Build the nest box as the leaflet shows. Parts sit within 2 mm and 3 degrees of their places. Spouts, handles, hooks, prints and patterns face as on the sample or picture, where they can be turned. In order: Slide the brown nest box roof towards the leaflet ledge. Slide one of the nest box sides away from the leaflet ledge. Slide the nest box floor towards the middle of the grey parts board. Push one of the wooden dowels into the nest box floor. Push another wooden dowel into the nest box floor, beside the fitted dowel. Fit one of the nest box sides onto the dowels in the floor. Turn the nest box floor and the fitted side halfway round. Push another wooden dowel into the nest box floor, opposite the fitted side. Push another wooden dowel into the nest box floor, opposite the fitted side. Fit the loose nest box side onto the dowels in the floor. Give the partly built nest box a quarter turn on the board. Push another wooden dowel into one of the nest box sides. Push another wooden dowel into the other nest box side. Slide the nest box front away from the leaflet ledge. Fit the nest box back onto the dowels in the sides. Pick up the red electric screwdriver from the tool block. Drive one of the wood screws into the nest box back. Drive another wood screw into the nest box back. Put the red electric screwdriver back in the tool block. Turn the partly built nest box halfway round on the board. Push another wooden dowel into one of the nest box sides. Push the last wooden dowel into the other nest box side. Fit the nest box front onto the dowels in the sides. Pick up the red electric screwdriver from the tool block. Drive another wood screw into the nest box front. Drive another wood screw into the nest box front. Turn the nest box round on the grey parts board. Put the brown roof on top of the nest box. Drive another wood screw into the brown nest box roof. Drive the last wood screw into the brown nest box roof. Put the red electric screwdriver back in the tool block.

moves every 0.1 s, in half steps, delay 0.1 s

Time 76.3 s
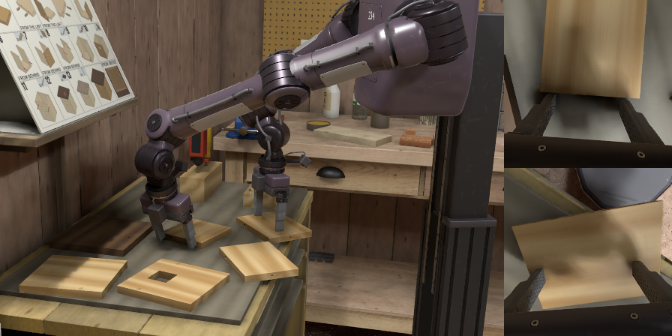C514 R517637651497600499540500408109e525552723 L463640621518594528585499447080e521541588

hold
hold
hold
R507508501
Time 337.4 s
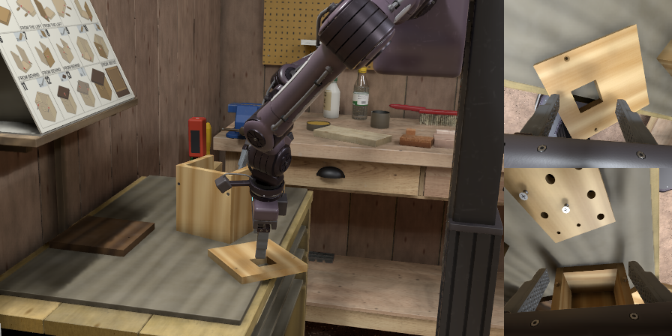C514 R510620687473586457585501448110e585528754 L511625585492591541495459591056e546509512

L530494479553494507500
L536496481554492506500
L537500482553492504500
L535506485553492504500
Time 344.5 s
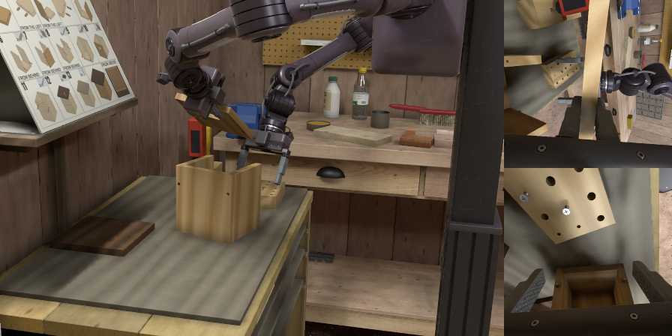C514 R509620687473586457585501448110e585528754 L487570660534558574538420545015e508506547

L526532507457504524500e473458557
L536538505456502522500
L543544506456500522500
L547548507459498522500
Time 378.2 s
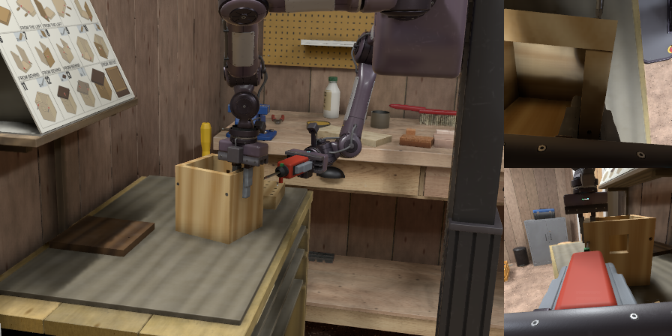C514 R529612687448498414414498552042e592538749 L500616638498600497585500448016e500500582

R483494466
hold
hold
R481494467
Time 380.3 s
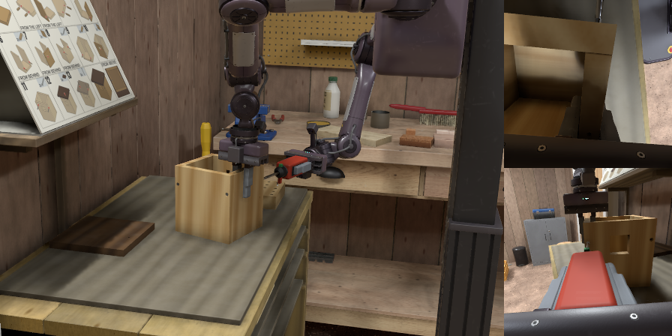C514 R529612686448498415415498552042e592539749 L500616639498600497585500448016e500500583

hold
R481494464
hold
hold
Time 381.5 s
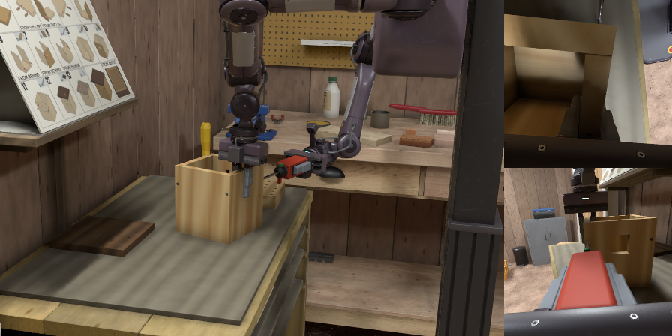C514 R529612686448499415415498552042e592538749 L500616639498600497585500448016e500500583

R498494490 L510498507
R506494503 L507498501
R512492516500500497500 L504498498504500496529
R514486526507500498500 L504498496
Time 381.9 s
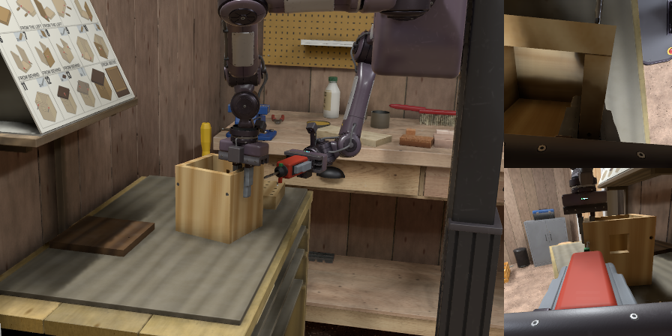C514 R529611687448499415415500552042e592538749 L500616639498600498586500448016e500500582

R509480529515500495500 L504496496
R496470529525500487500 L503488497
R484462526534498483500e515386549 L503474497
R477462525540496479500e536388541 L501456496
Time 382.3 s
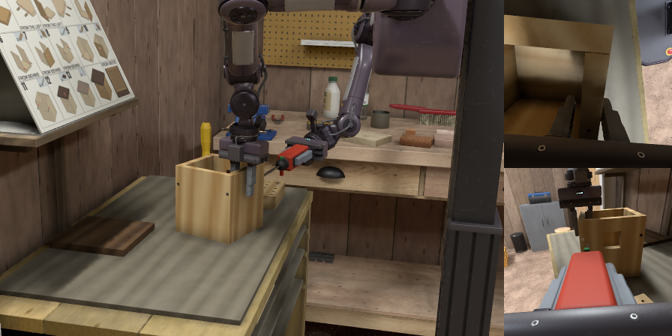C514 R529607694448515416415499552042e593525757 L500615639499600499585500448037e500500581

R474464525541496478500e544414526 L501442496
R470468524541494478500e536442514 L501434496
R466470523540492477500e513462506 L497430500
R466474523541494475500 L482440508
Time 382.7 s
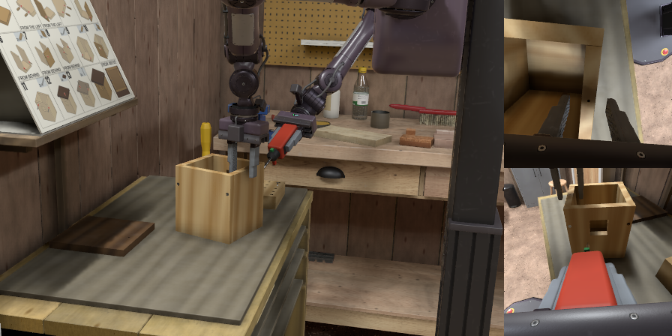C514 R522600699456548424412497548042e601506763 L500602639500600499585500448045e500492578

R466476520541496475500 L463454518
R468476517540496477500 L441470530
R474478514540498477500 L422482542503500500500
R478476512541502475500 L413490549
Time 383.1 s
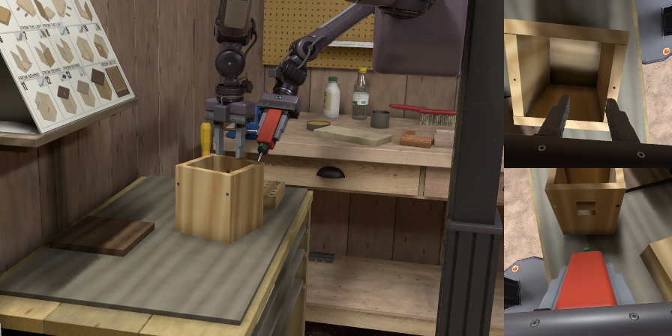C514 R515595704470576442410499544042e598500764 L490593645500600499585499448045e500487580

R481472512541502475500 L416494546e505506566
R484470512541504478500 L431502538e508508566
R486470512541506478500e412466475 L448512528501500501500
R489470512540508477500e403464464 L474518514
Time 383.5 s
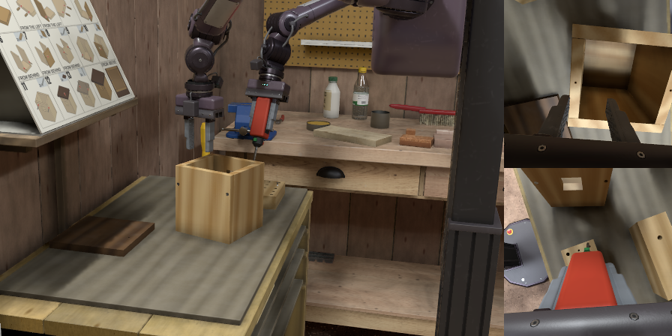C514 R511589708486595473412500547042e581493760 L471594655501600500585499448045e501489595

R489472512538510478500e407464460 L492516503
R493486507532508483500e420468458 L501510496
R497498506523506489500
R502508504514504494500 L503498497
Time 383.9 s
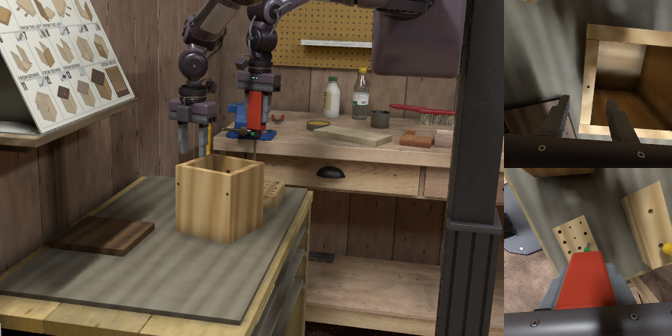C514 R508585711497600496414500551042e567487754 L470596656501600500585500448045e502491597

R503512500
R503510497
hold
hold
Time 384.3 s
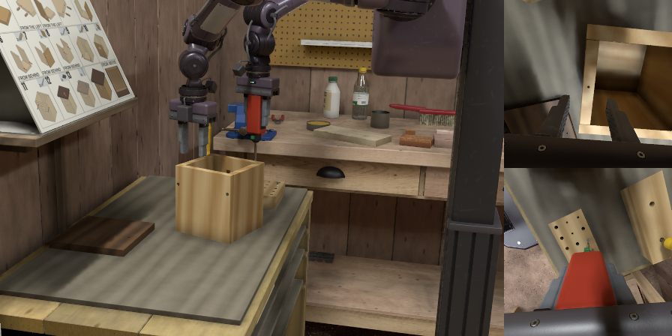C514 R508588712499600500415499552042e563487752 L470596656500600500585500448045e502491597

R503496497501500499500
hold
hold
hold
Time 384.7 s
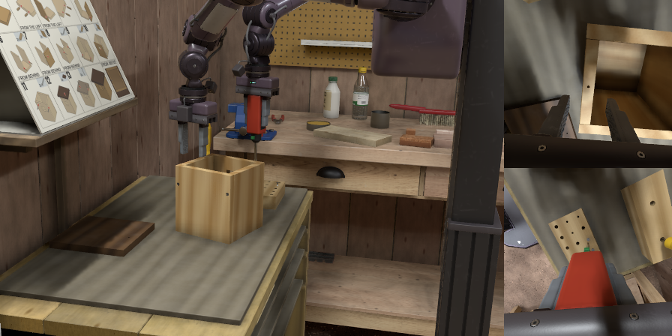C514 R508588712500600500415500552042e563487752 L470596656500600501585500448045e502491597

hold
hold
R501496496 L504498496
hold
hold
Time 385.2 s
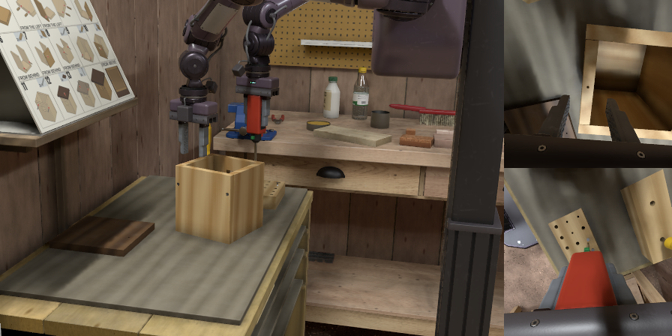C514 R508588712500600500415500552042e563487752 L470596656500600500585500448045e502491596

hold
R503502497
R503506497
R501512499
R501516499
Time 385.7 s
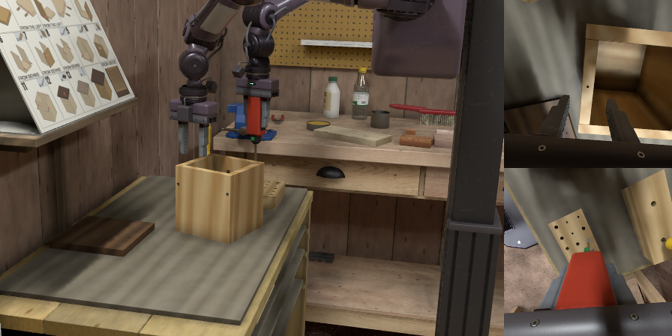C514 R508589712500600500415500552042e562488751 L470596656500600500585500448045e502491596

R503514497
R503508497
hold
hold
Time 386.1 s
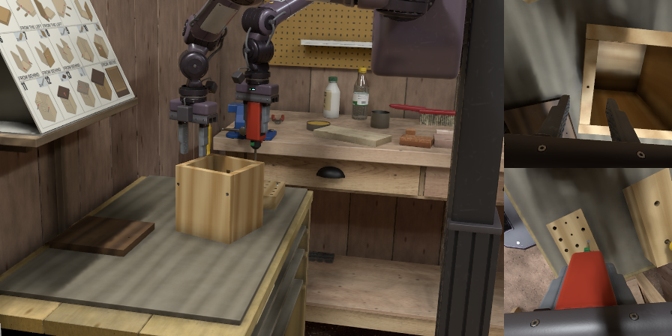C514 R508593712500600500415500552042e562489751 L470596656500600500585500448045e502491597

hold
R501500499 L501504496
R501504499 L501510499
R503510497 L501520499
R503514497 L501530499499502501500
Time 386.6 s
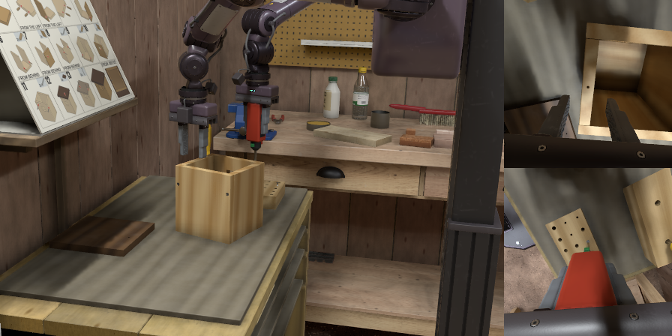C514 R508594712500600500415500552042e561490751 L470597656500600500585500448045e502492597

R503514497 L503536497
R503510497 L504538498
R503508497 L503540497
L501540499
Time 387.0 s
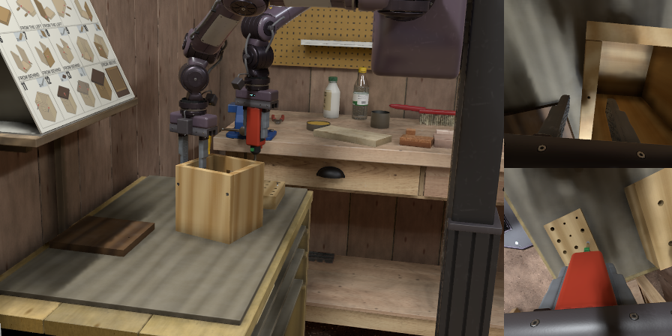C514 R508597712500600500415500552042e561491751 L470605656500600500585500447045e502497600

R501506499 L501540499
R501504499 L501536499
R501502499 L500526497
R501496499 L501516499500500500460
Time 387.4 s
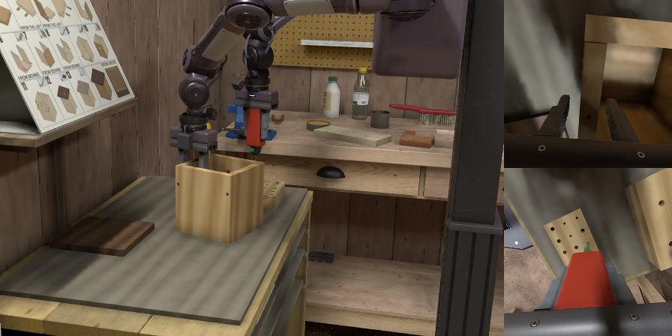C514 R508597712500600500414500552042e560491750 L470614656500600500585500447045e504504602

R504484498 L503508497500500500460
R504470498 L504500496500500500460
R503454497
R504448496 L503496497501500501469
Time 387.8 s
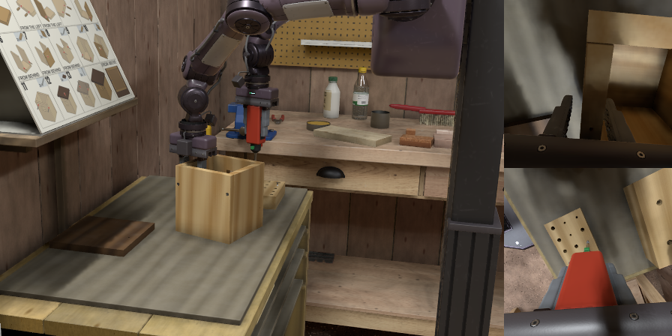C514 R508594712500600500415500552042e562490751 L470617656500600499585500447031e504506603

R501446496499500501500
R500452497495500503500 L503498497500500500500
R499462501488500511500
R497474503478500518500
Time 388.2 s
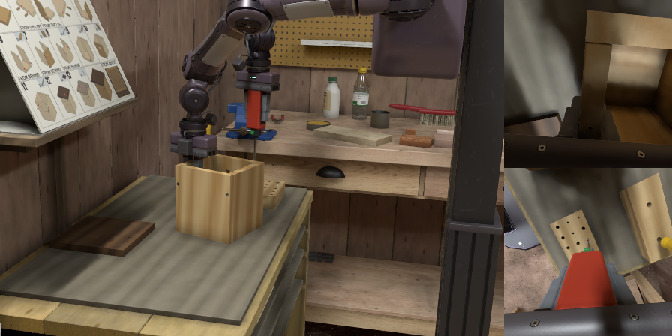C514 R508584712498600498415500552042e565486753 L470617656500600500585500447016e504505603

R496488504470500524500e574514534
R497498506466498526500
R496502504465498527500
R497508503465498527500
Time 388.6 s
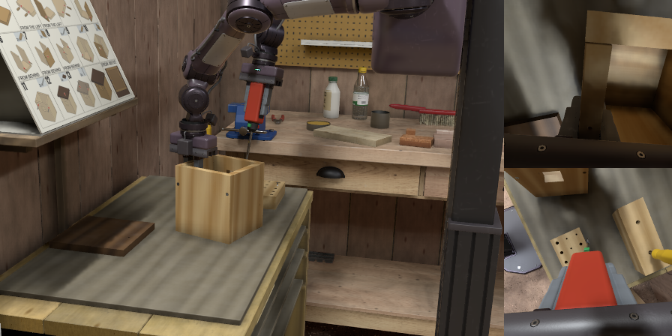C514 R507581713482596478415496552042e582489761 L470617656500600500585500447016e504505603

R497512503463496529500
R497518506462496528500
R500522508462496525500
R503528508462496525500
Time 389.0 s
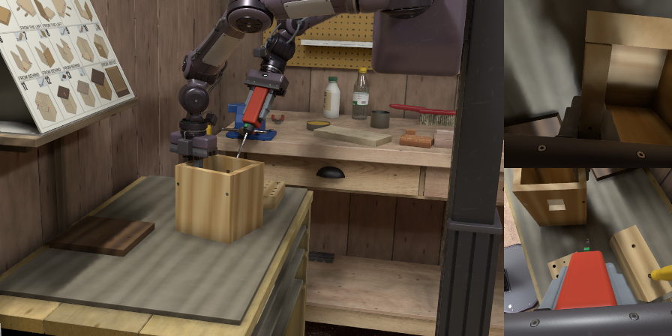C514 R506584715465580452415493552042e598495764 L470617656500600500585500447016e504505603

R505532510460496523500
R509534511462496522500
R510536509460498521500
R510538509460498521500
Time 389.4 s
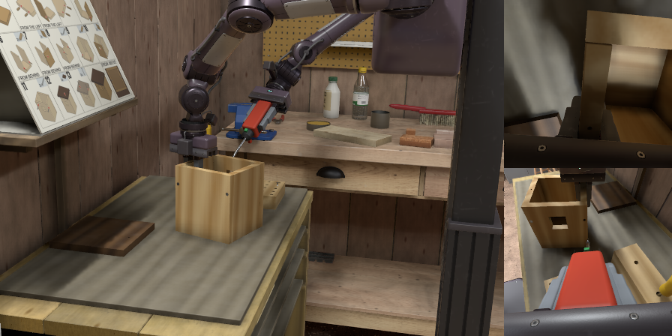C514 R506591717455556430414494551042e600501764 L470617657500600500585500447016e504505603

R510538509461498519500
R509536505466498517500
R507538501467500516500
R504540496467500516500
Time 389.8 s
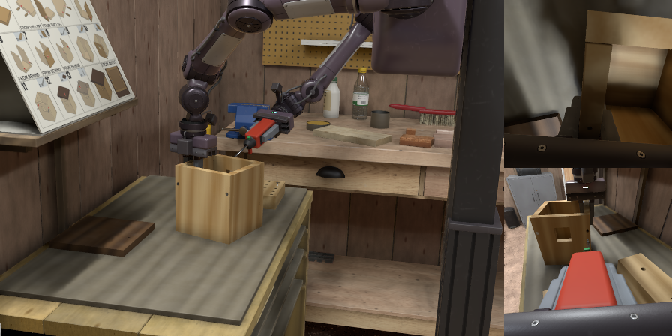C514 R508600720450526417414497551042e594516760 L470617657500600500585500447016e504505603

R502540491471502514500
R498536485478504510500
R493528478486504506500
R489514477492502503500
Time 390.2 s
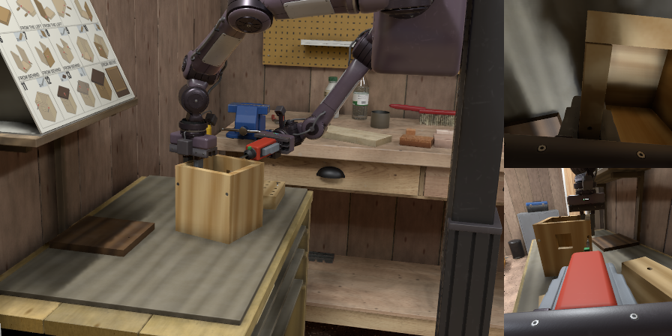C514 R508609719448503415414499552042e592540747 L470617657500600500585500447016e504505603

R490504481
hold
hold
hold
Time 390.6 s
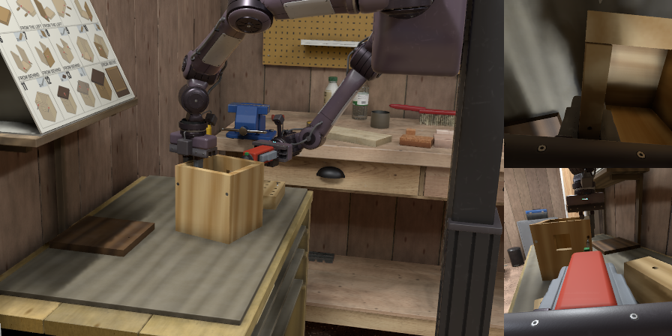C514 R507612716447499415415500553042e590545742 L470617657500600500585500447016e504505603

hold
hold
hold
hold
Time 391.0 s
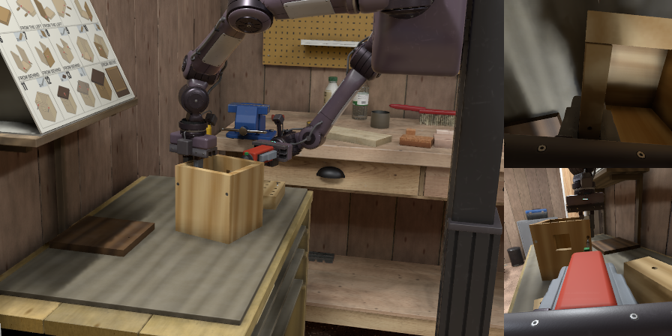C514 R506612716447499415415500553042e590545742 L470617657500600500585500447016e504505603

R501494496
hold
hold
R501494496
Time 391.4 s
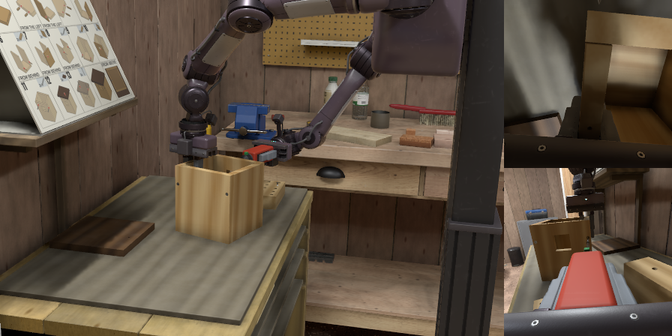C514 R506612716447499415415500553042e590545743 L470617657500600500585500447016e504505603

R500494494503500500500
R498492490
R497490489503498500500
R497492489
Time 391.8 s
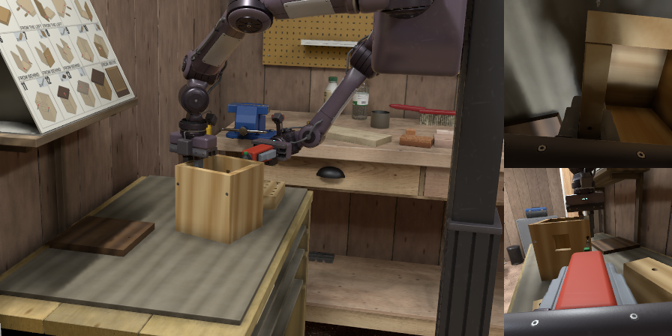C514 R506611715447500415415500553042e590544744 L470617657500600500585500447016e504505603

R498492490
R499494489
R498496490
R497496489
